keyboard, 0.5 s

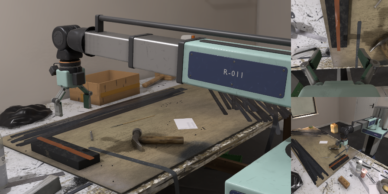R -231 333 1181, 0 100 0, 68 0 73, 96. Camera 493, -1 24 97, 100 3 0

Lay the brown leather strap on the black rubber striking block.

> r1
